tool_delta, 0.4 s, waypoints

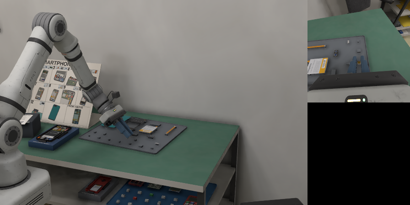R -108 687 1683, 66 68 -33, -46 1 -89, 12. Base. Camera 1539, 0 31 95, 100 1 0

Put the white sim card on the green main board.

R472510441493481534499 B500500500
